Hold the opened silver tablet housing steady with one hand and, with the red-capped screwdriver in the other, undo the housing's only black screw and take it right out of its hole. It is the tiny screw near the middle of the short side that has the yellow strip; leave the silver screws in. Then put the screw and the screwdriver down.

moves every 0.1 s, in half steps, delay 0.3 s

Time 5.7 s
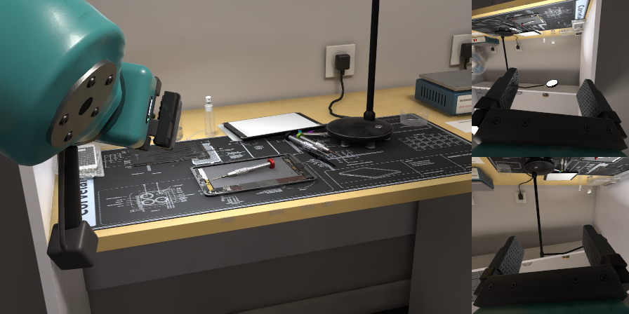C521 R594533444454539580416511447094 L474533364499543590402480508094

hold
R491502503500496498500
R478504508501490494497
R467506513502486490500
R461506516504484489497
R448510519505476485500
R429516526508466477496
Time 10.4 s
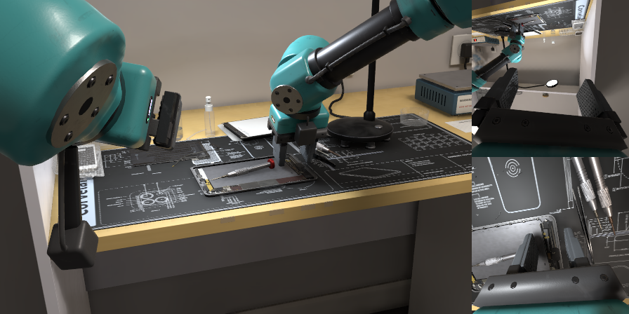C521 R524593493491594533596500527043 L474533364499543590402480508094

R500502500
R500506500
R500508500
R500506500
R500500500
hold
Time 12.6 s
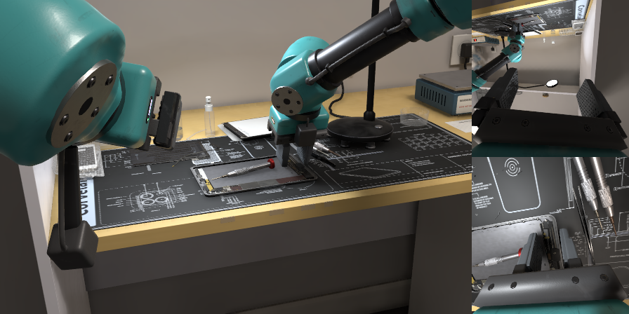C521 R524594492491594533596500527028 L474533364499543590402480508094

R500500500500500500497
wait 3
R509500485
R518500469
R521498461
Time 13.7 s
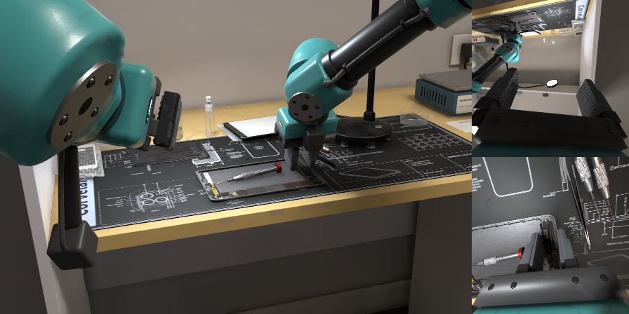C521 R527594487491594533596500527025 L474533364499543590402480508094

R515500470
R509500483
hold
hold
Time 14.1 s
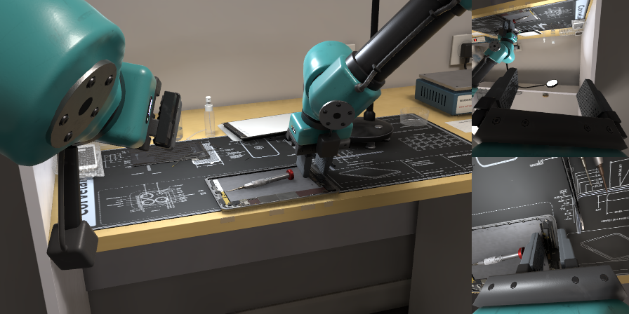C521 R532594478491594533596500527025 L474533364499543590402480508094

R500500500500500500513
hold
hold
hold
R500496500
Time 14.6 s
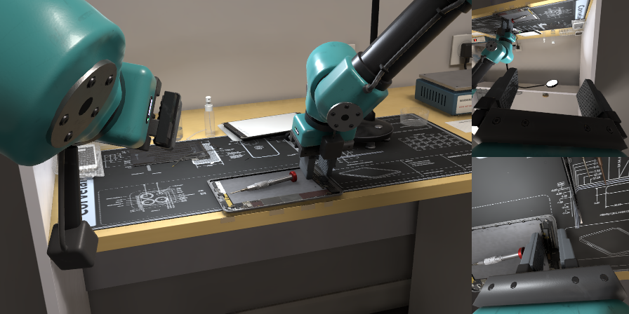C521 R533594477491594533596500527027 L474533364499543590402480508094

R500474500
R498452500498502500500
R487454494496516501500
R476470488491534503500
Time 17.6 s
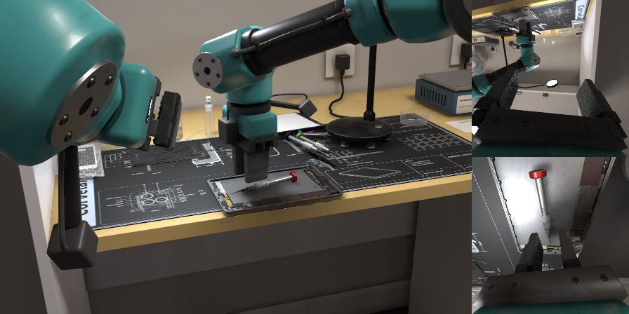C521 R504589461500600500544500410028 L474533364499543590402480508094

R500512500
R500504500
hold
R500500500500500500471
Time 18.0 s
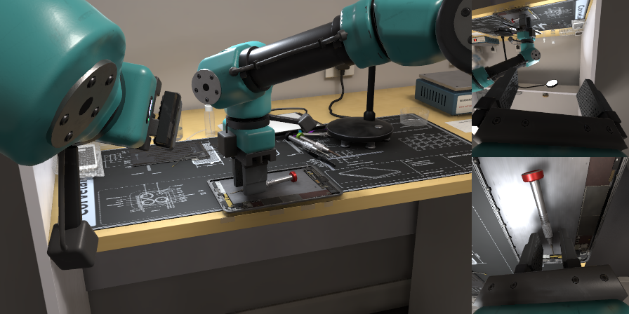C521 R504595462500600500540500408028 L474533364499543590402480508094

hold
hold
hold
hold
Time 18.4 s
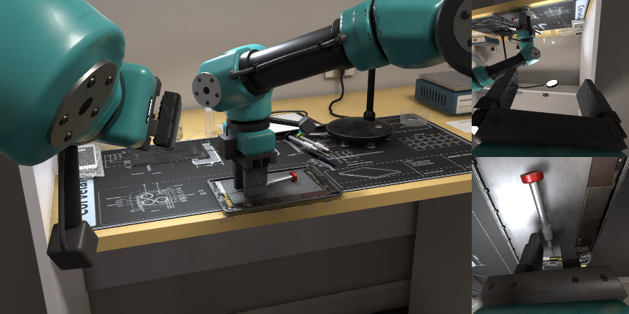C521 R504595462500600500540500408023 L474533364499543590402480508094

hold
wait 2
R500470498 L503500505500504502500
R503440494 L504498511501508506500
R506420491498492500500 L506498513501510508500
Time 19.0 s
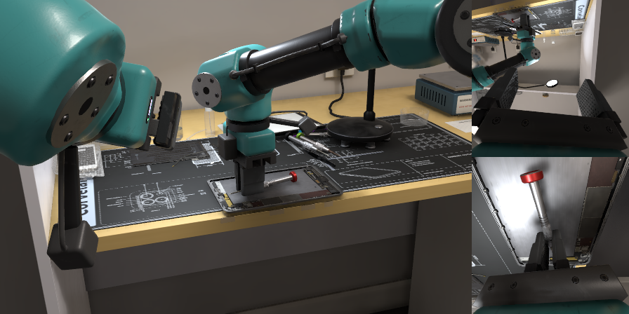C521 R504595462500600500540500408010 L474533364499543590402480508094

R510424490496480501500 L506500513501510506495
R512442488493460505500 L509498518501512508500
R512470488490444509500 L510498524500516512494
R515488486488430512500 L513498531501520516500
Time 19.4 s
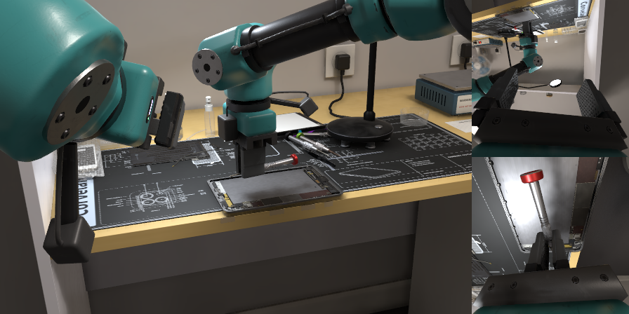C521 R504585460500600500542500409010 L475533366501543590404477512094

R517486487489420516500 L517498533501524518495
R517488485490416521500 L520498540503528521500
R517486483492414523500 L523498543502532523495
R517486483494414525500 L525498545502534525500
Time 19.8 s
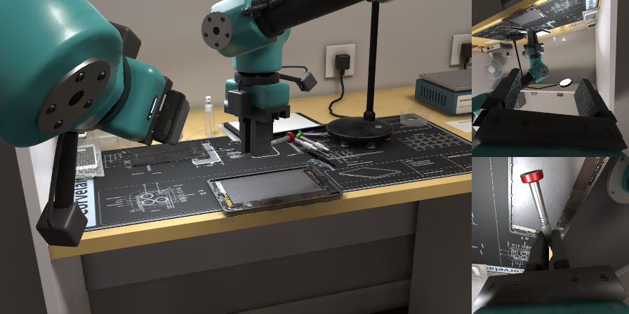C521 R507577458495600492574499433010 L478533371508542590408468523086

R518484481495414528500 L523496543502532527495
R518482481499414532500 L523498543504532525500
R518480481500416535500 L525500541504532525496
R517480483504418537500 L525500543504532525500
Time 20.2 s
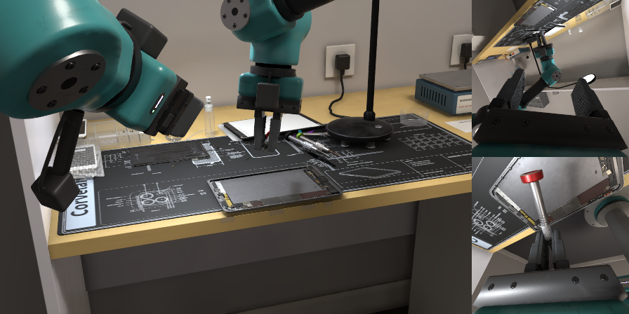C521 R511574454487597481599511489010 L482532380522543587422453543076

R518480481506420538500 L525498543502532525495
R518478481507422540500 L524498539502532525500
R518476481511420544500 L525500541504532525495
R518478481513424545500 L525500541504530525500
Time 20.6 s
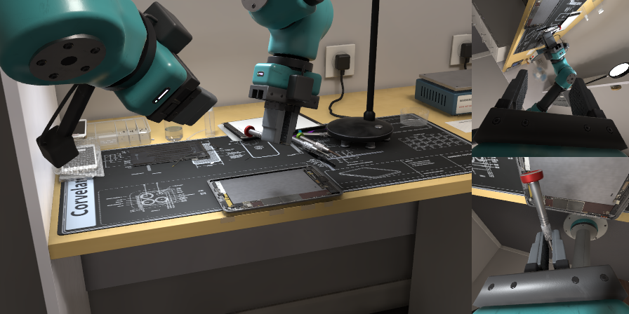C521 R514570450478593471580535548010 L488532389534547582445439557067

R518476479516426547500 L525498541504530525495
R518474479518426550500 L525498541504532525500
R518472479520428550500 L525498541506532525496
R518474481522434548500 L525498541506532525500
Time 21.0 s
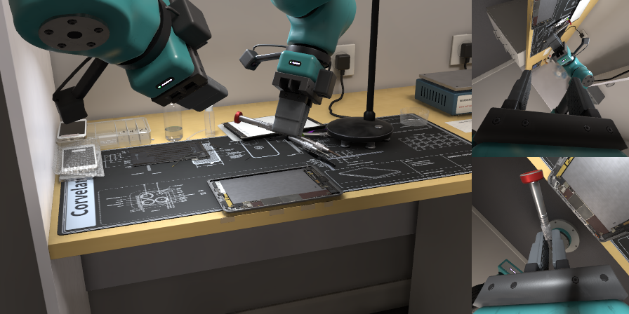C521 R518565446468587462527546584010 L493532398543552574473430566057

R515476484522442546500 L526498539505530527495
R512482488518454538500 L526498539503530527500
R510484490515466529500 L525496541504530525495
R505490493511478520500 L525496541504530525500
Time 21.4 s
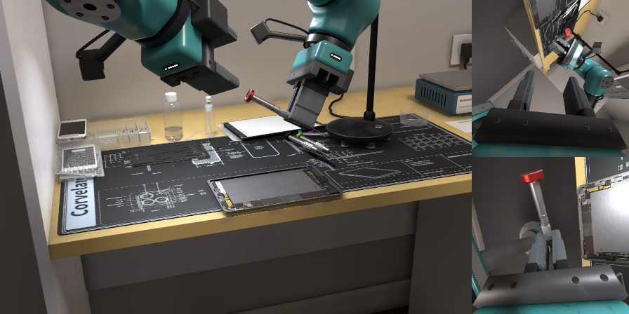C521 R522559441459580456466531589010 L499531407550558564503425566048

R503494496506488511500 L527496541506530525497
R502496498503492507500 L529502542506526523500
R502496498503492507500 L530512540503520519500
R502496498503494507500 L527522533502512513500
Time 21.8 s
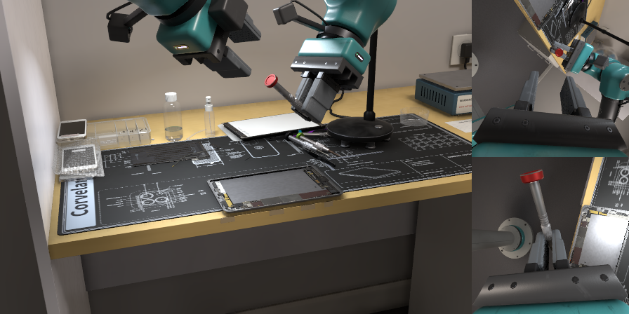C521 R524556439453575453438510578010 L504530415551566555532426559038

R502496498503494507500 L524528526501506504500
R501496496505492507500 L517524517
R502498498503492507500 L514518513
L507508505
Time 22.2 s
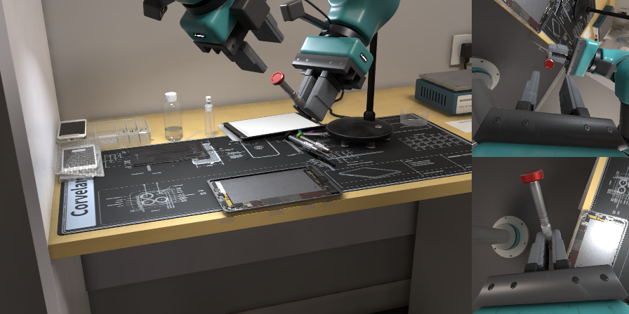C521 R524555438452574453434505575010 L511533424550572549551430551035

hold
hold
hold
R500500498502500500500 L512518510500500500496
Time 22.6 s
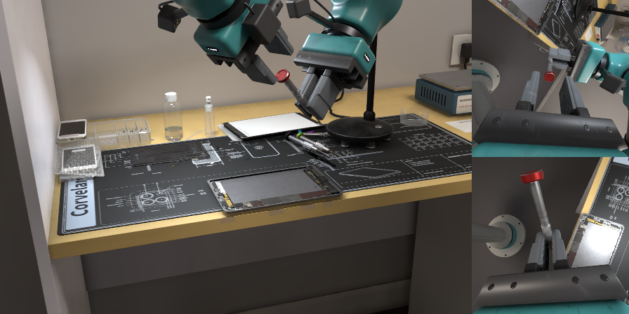C521 R525555438451573452430500571010 L513537427550572548551430550035

L525536521500500500494
L532544528
L529542529
L527540529
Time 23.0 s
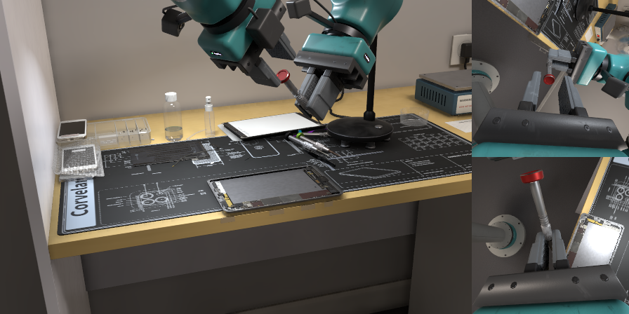C521 R525555438451573453430500571010 L515539428550572548551430550029

L524536524
L517524517
L510516510
L504506503
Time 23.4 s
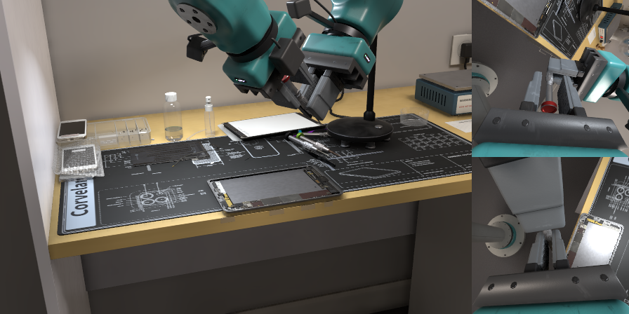C521 R525555438451573453430500571010 L522548434550572548551430550029

hold
L502502500500500500471
hold
hold
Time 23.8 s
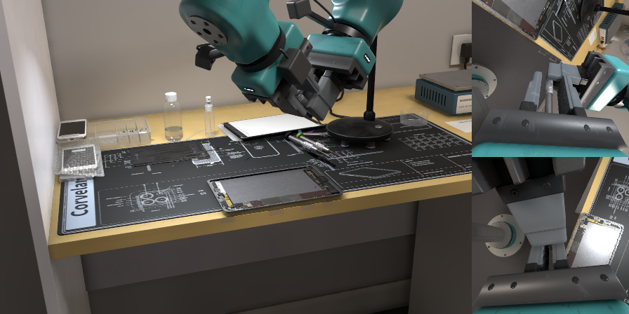C521 R525555438451573453430500571010 L524551436550572549551430550029

hold
hold
hold
R498500500
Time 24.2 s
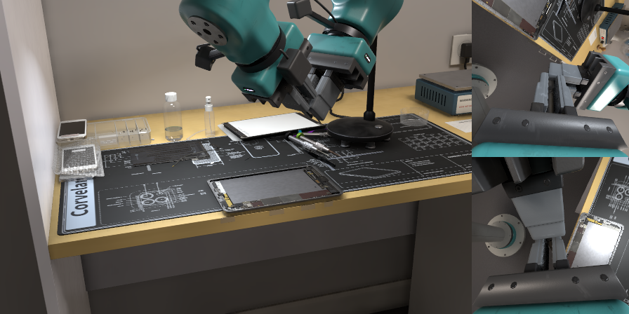C521 R525555438451573453430500571010 L524551436550572549551430550011

hold
hold
R498500500498500500517 L502500500
hold
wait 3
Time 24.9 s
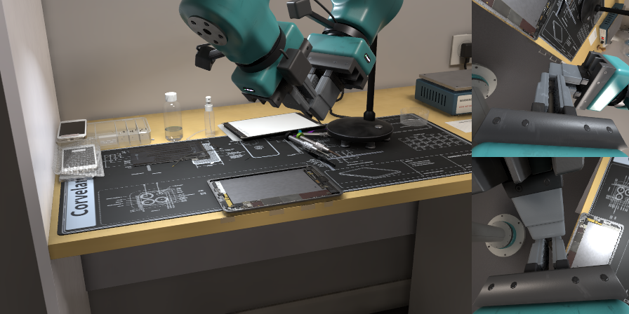C521 R525555438452573452430500571010 L523551436550572549551430550010

hold
R505492505
R516476515
R526470525501504496500
R533478530500510488500
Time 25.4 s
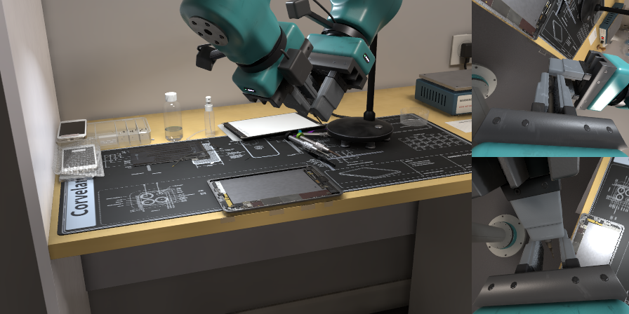C521 R525555438452573452430500571027 L524551436550572549551430550010

R535496530499518480503 L498500502502502502500
R536518528499526469500 L495502503503508507500
R538536529501534460500 L495506505504516511500
R541544533504542454500 L493506507506520513500
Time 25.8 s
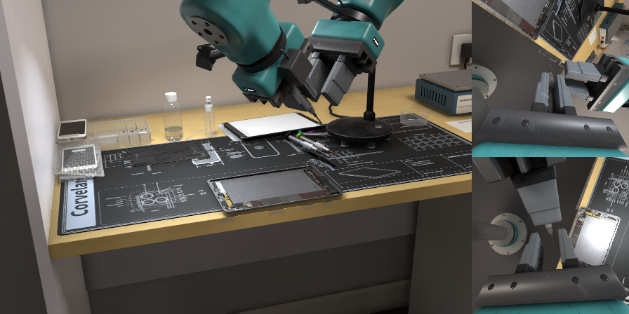C521 R530550442453575454432503574027 L524551436550572549551430550010

R542542540506548454500 L488508510507528517500
R542540542509552457500 L483510513510536524500
R541538546513554460503 L481512517511544530500
R539532545517556462500 L479512517511548532500
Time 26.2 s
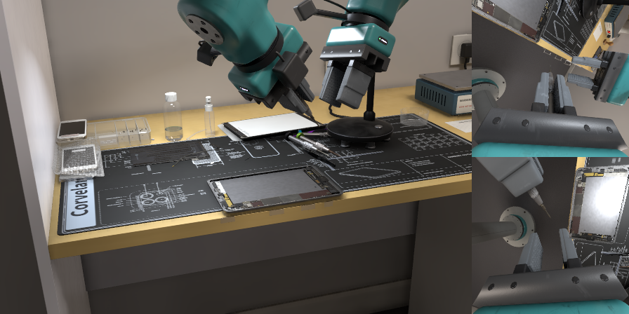C521 R538556449465587464456518588030 L523552437550574546561433542010

R534530548522560467500 L475514516511550532500
R528524547525558474500 L473514514511550530500
R522520546526560480503 L471514513509550530500
R515514545529560485500 L471512513507550532500
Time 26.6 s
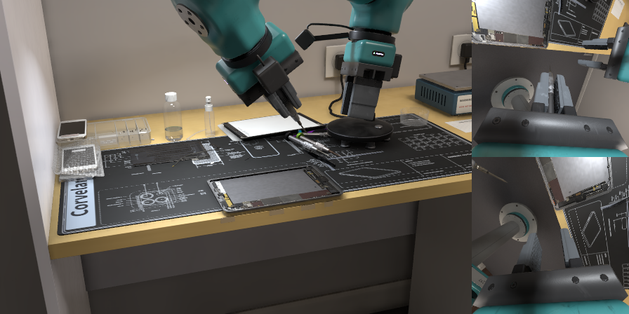C521 R547564459483597483500518598033 L518554440547580536583445514010

R509512544532562491500 L467510515507552532500
R499510538532558501500 L467510513505550529500
R490508533533556510503 L468508511503546529500
R479506525530552515500 L468506511502544527500
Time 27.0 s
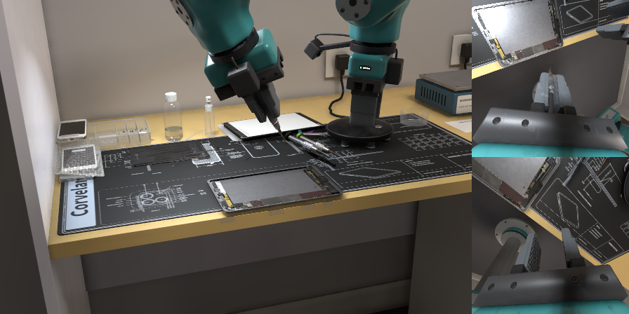C521 R552568469496600506545496589036 L512557443540588526591466477010

R475504518527548521500 L466504510500544524500
R468506509522546526500 L464506510498546526500
R464506500519540532503 L464502508498546526500
R455520492515534531500 L460500509495548528500
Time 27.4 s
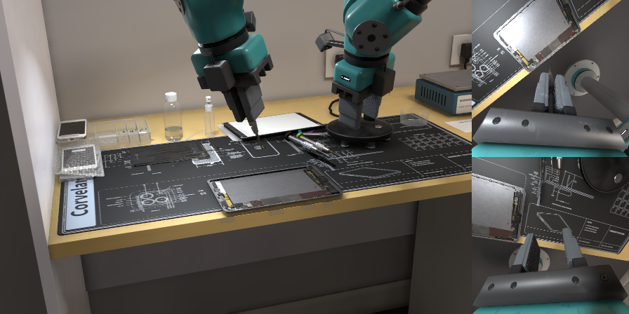C521 R550570476499595530577482561039 L505559446528595516582485444010

R453538488508528526500 L458498511493550529500
R457554489503516517500 L466518521492542525500
R464558496503506509500 L477542530493530517500
R474552500 L488554532496516510500
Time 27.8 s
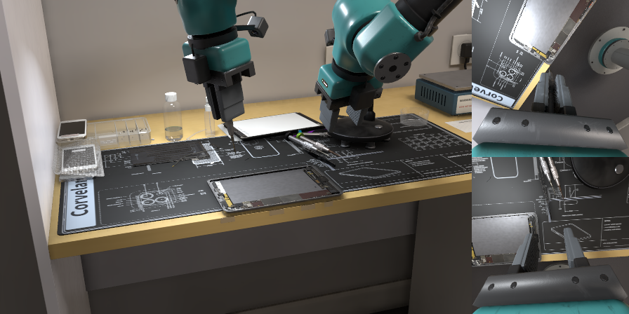C521 R544571477493590544593491535042 L498559448515599508562497422010

R480538499 L498548526
R490516500 L502526514
R496508499 L501510506500500500500
hold
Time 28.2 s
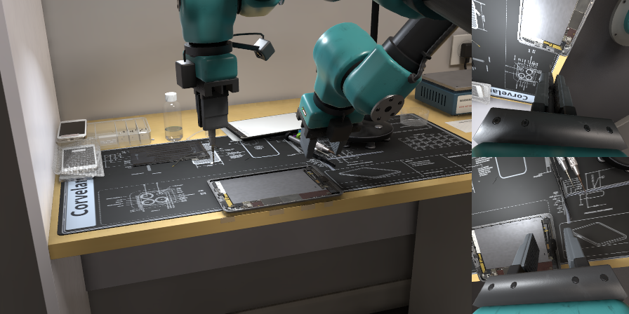C521 R534584475488587547597500525042 L492567454500600500537500407010

L500500500
hold
R501512504 L500502500500506500500
R501528506 L500502500500514500500
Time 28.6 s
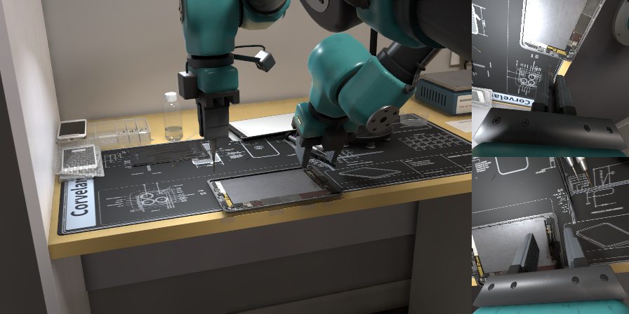C521 R533586475488587547597500525042 L492570455500600500537500407010

R501534506498498500500 L500504500500524500500
R500528502 L502506500500532500500
R500518502 L502510500500546500500
L502510500500558500500
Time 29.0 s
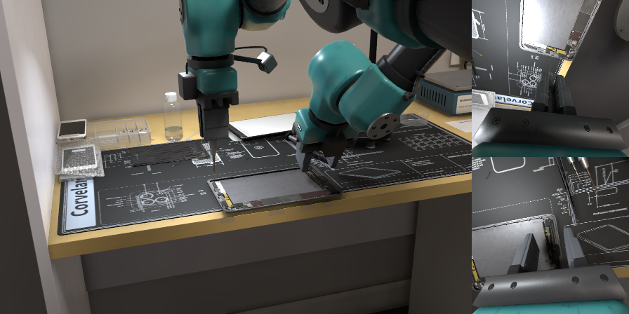C521 R533590476488587547597500525042 L492570455500600500530500405010

L502512500500572500500
L504516501500582500500
L504518501500588500500
L504516501500588500500
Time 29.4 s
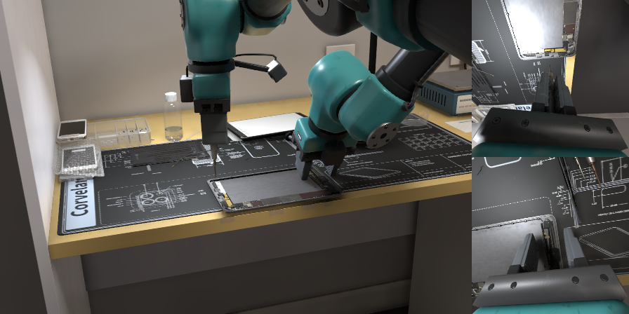C521 R533593477488588546597500526042 L492572456500600500493500400010

L504514501500580500500
L502512500500568500500
L502510500500554500500
L502508500500544500500
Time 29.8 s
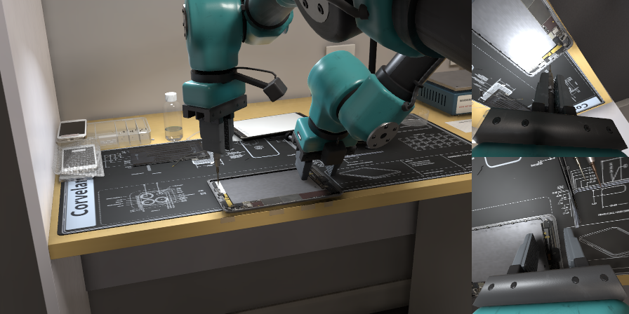C521 R533593477488588546597500526042 L493576456500600500435500424010

L502506500500530500500
L500502500500516500500
L500502500500510500500
L500502500500510500500
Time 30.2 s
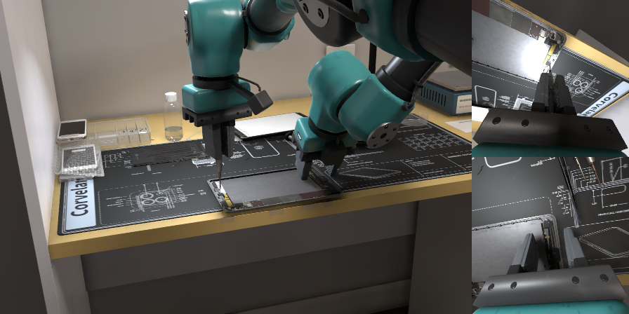C521 R533593477488588546597500526042 L493578456500600500411500454010

hold
R500500500500500500460
R500500500500500500460
R500500500500500500460
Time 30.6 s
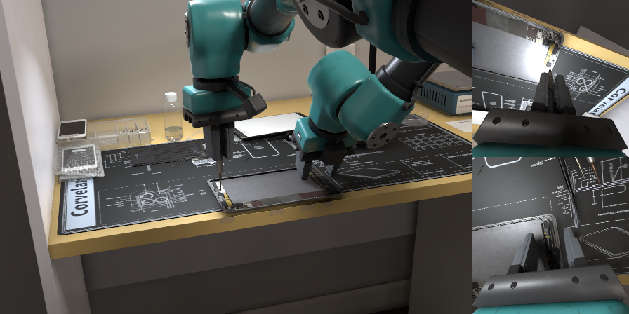C521 R533593477488588546597500526042 L494578456500600500407500462010

hold
hold
hold
hold
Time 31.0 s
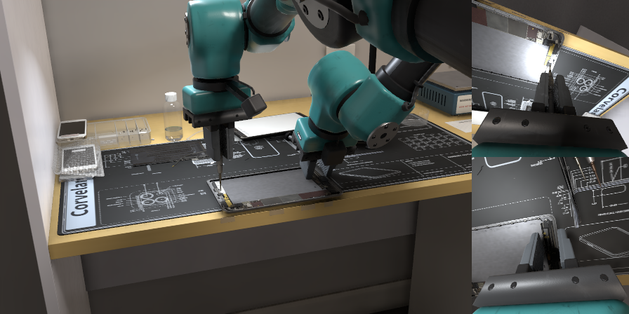C521 R533593477488588546597500526025 L494578456500600500408500462010

hold
L500504498
L500508498
hold
L500504500
L500506500
L500510500
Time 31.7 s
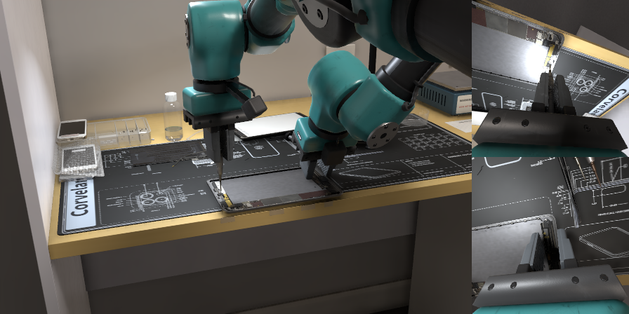C521 R533593477488588546597500526024 L494579455500600500408500462010

L500508500
hold
hold
L502506500500458500500
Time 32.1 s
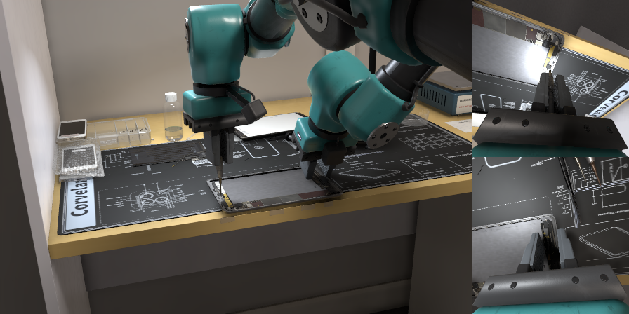C521 R533593477488588546597500526024 L494580455500600500408500462010

L502508498500414500500
L502510500500398500500
L502510500500396500500
L502510500500394500500
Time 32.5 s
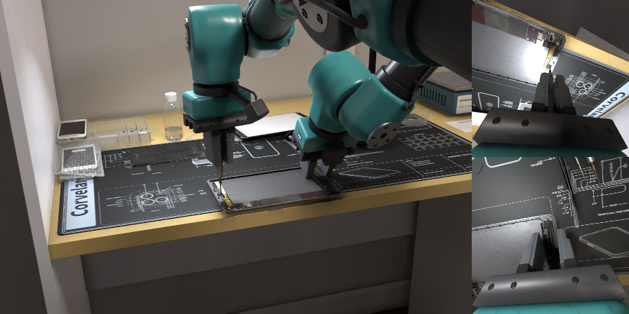C521 R533593477488588546597500526024 L494580455500600500413500451010

L502510500500392500500
L502510502500390500500
L500510502500392500500
L500510502500390500500
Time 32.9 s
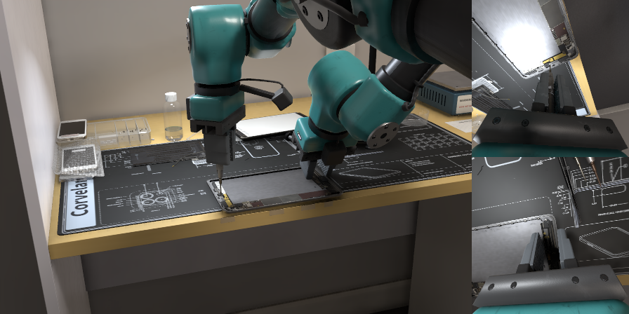C521 R533593477488588546597500526024 L494580456500600500470500404010

L500510502500390498500
L500510500500390498500
L500510500500388498500
L498510500500390500500
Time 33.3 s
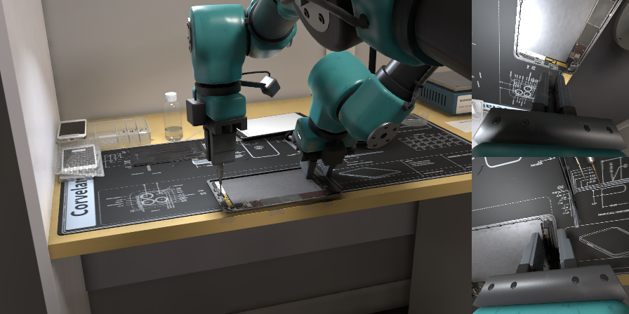C521 R533593477488588546597500526024 L494580456500600500549501413010

L498510500500390498500
L498510500500390498500
L498510500500392500500
L500510500500394500500
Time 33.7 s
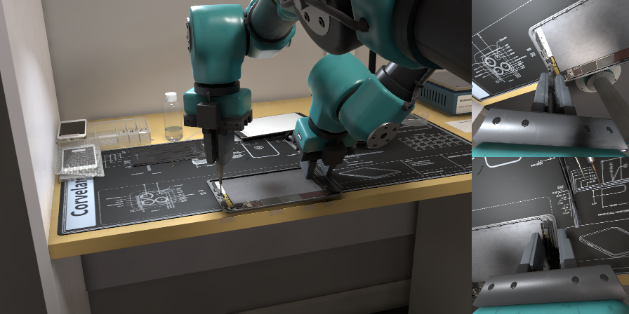C521 R533593477488588546597500526024 L494580456499600500597501476010

L500510498500394500500
L498510498500394498500
L498510498500396498500
L500510498500394500500
